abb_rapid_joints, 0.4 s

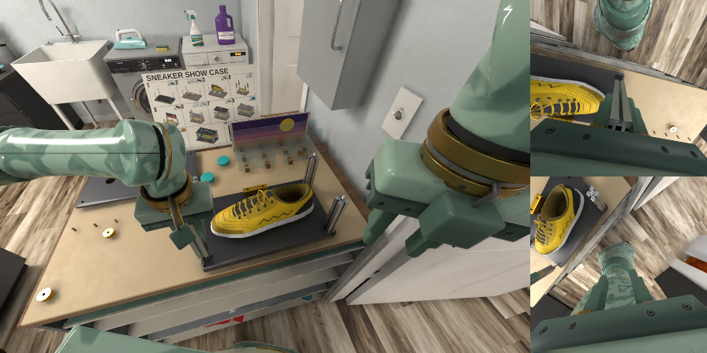R joints 120 37 -82 136 157 -111 147, 262 -122 1187, 0 0 -100, -17 -99 0, 38. L joints 84 52 -80 141 127 -118 -27, 301 184 1040, 0 0 -100, -41 91 0, 24. Torso joints 378. Base. Head 9 47. Camera 131 12 1414, 67 10 -73, 15 -99 0
T_ROB_R: MoveAbsJ [120.3,37.4,-81.8,136.2,157.2,-111.5,146.6], vmax, fine, tool0;
T_ROB_R: g_MoveTo 37.8;
T_ROB_L: MoveAbsJ [83.7,51.8,-79.9,141.2,126.5,-118.5,-27.4], vmax, fine, tool0;
T_ROB_L: g_MoveTo 23.8;
Set_torso [377.5];
Set_base [0.0,0.0,0.0];
Set_head [8.6,47.1];

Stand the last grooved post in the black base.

T_ROB_R: MoveAbsJ [120.1,37.3,-81.9,136.2,157.0,-111.4,146.6], vmax, fine, tool0;
T_ROB_L: MoveAbsJ [73.3,52.0,-81.0,139.9,113.8,-116.2,-31.0], vmax, fine, tool0;
T_ROB_L: g_MoveTo 0.0;
Set_torso [378.3];
Set_base [0.0,0.2,0.0];
